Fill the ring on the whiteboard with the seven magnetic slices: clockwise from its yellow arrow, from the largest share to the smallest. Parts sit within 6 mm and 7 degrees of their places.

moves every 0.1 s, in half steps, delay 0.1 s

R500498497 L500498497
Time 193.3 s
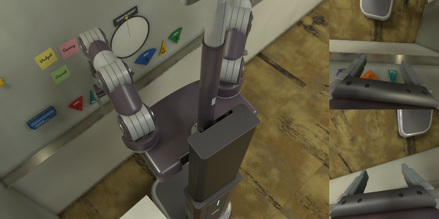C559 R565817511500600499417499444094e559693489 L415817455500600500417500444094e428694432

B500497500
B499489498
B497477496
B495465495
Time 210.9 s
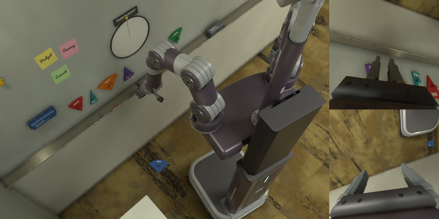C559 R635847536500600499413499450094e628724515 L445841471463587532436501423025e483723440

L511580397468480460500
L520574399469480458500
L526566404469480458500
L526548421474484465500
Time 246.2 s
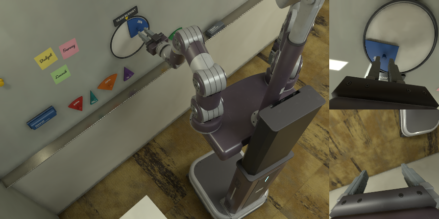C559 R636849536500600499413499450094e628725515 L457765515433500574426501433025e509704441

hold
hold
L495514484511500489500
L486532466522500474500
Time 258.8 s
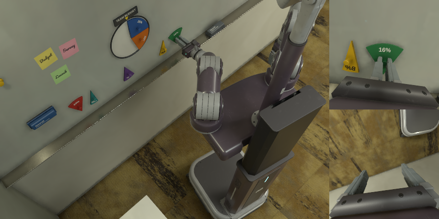C559 R635849537500600499413499450094e628725515 L498826560433500575574504567014e532776470

L523488447487500517493
L508480438471500534493
L477470439454498553500
L450462444439498569500
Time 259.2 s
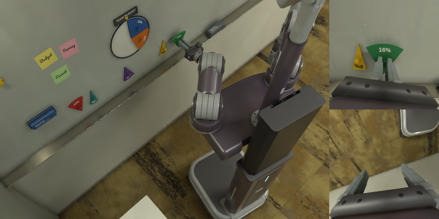C559 R636849536500600499413499450094e628725515 L499823549434500575570534562014e533766467

L439460445433498577500
L437458444430498580500
L440458444430498580500
L440458444430498580500
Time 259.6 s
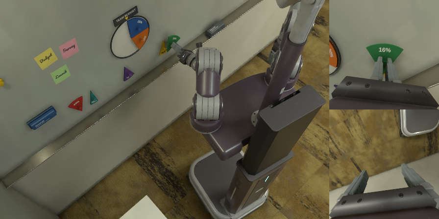C559 R635849536500600499413499450094e628725515 L488816540434500575540584536014e526753465

L438458442430498580500
L437458444432498579500
L437460444432500579500
L440458444429500579500
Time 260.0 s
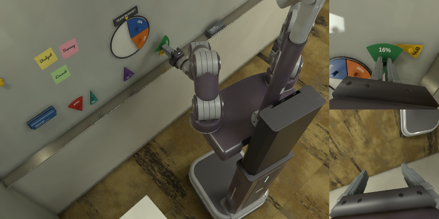C559 R636849536500600499413499450094e628725515 L476808528434500575485598487014e516741461

L440458444430498580500
L438458442430498580500
L439460445432498579500
L439460445433498577500
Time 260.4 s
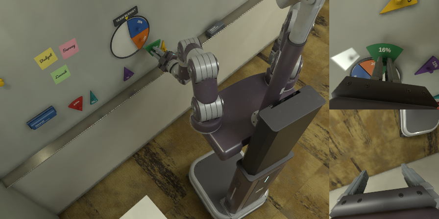C559 R636849536500600499413499450094e628725515 L462798516434500575434548442014e507732456

L439460445433498577500
L442460448434498575500
L449466458444498563500
L458476475460500545500
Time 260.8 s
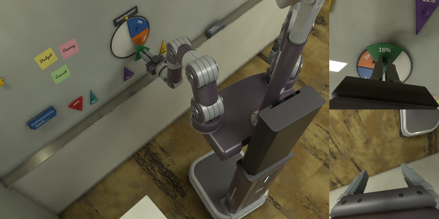C559 R635849536500600499413499450094e628725515 L452791506433500575426487434014e498724448

L467486497479500524500
L476494512
L486498512
L494500505
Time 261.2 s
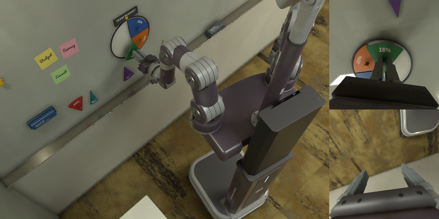C559 R635849536500600499413499450094e628725515 L445789507433500575430467437014e495723447

hold
L500498497
hold
hold
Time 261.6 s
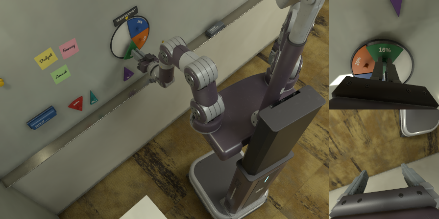C559 R635849536500600499413499450094e628725515 L445789507433500574430467437014e495723447

hold
L495498504500500500509
L491498508
L490500510
L493502509
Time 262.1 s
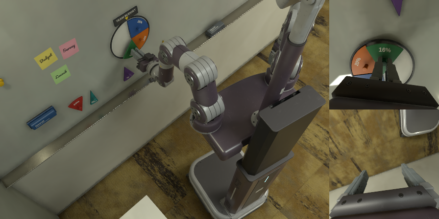C559 R635849536500600499413499450094e628725515 L444789509433501574430467437014e494724448

L495502506
L498500503
L496498502
L496498502
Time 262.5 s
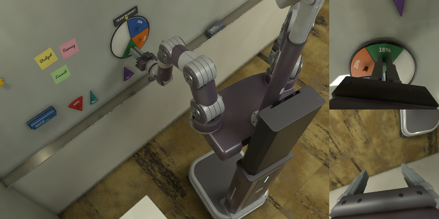C559 R635849536500600499413499450094e628725515 L443790511433501574430467437015e494724449

L499498502502500501509
hold
L498500499500500500500
hold
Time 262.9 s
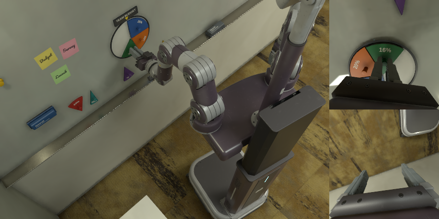C559 R636849536500600499413499450094e628725515 L442789511433500574430466437016e494725449

hold
hold
hold
hold
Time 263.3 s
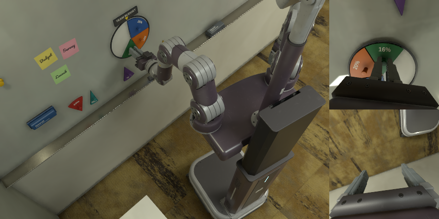C559 R635849536500600499413499450094e628725515 L442790511433500574430467437015e494725449

L502496497
hold
hold
L498500499
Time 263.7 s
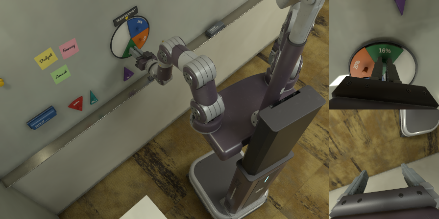C559 R636849536500600499413499450094e628725515 L442790511433500574430467437015e494725449

hold
L498498499
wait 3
L497498498
hold
hold
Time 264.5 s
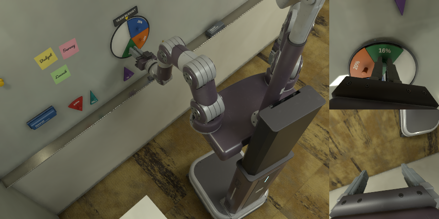C559 R636849536500600499413499450094e628725515 L442790511433500574430467437015e494725449

L498498499
hold
L498498499500500500510
hold
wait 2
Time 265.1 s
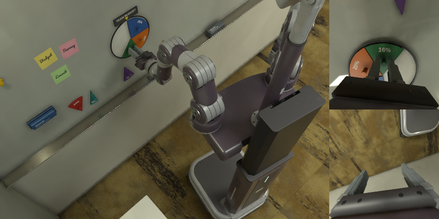C559 R635849536500600499413499450094e628725515 L442790512433500574430466437025e494725449

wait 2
L520500475
L537500453
L522506446494500508500
L488514450487500517500
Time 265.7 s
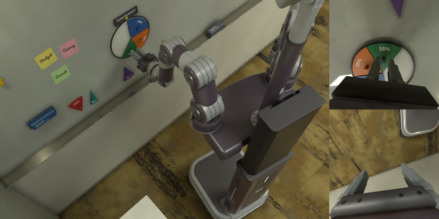C559 R636849536500600499413499450094e628725515 L446790504433500574431464438025e495724447

L452530445476500527500
L427540434467500536500
L418544424463500542500
L417542421461498543500
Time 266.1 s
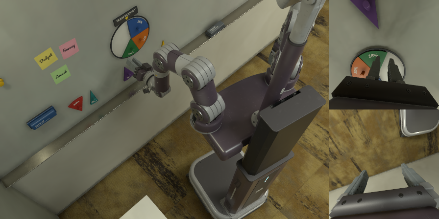C559 R635849536500600499413499450094e628725515 L433798492433500575443436449025e483731439

L417542421461498543500
L417544421460500545500
L417546421459500544500
L416544422459498544500
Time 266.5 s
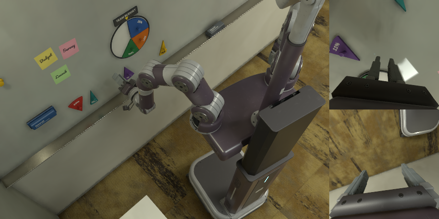C559 R635849536500600499413499450094e628725515 L418806478434500575465412468025e470741426

L418544424461498543500
L419544422461498543500
L417544421459498544500
L418542424460498542500
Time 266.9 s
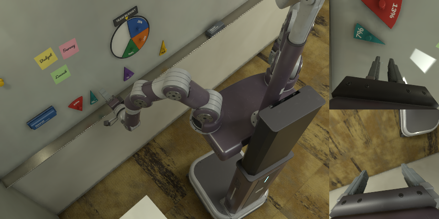C559 R635849536500600499413499450094e628725515 L400816462433499575497400496025e462754412

L421542426461498541500
L424540431464498540500
L436530448470498532500
L450520469478498521500
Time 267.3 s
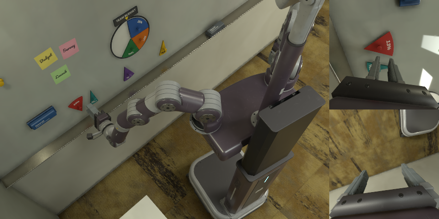C559 R635849536500600499413499450094e628725515 L384825447434499575527406523025e459768403

L471508488490498510500
L491500498498498503500
L500496503
hold
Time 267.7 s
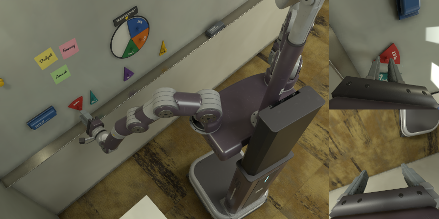C559 R635849536500600499413499450094e628725515 L379827444433500574533410530025e458772402

hold
hold
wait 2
L503496500
L504496501
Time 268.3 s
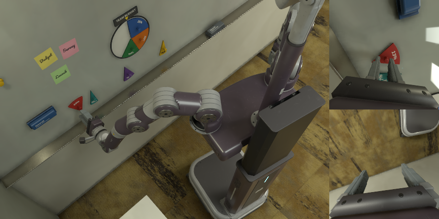C559 R635849536500600499413499450094e628725515 L379827445433500574533410530025e458771402

hold
hold
hold
L504494511505500496500
L507490521509500492500
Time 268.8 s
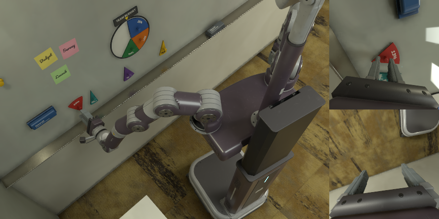C559 R635849536500600499413499450094e628725515 L379827446433500574532409528025e458771403

L499490524
L488494521
L483498522
L481498521500500500488
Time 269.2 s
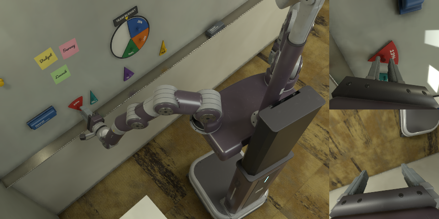C559 R635849536500600499413499450094e628725515 L377826451433500574529408526025e457771406

L487498513
hold
hold
hold
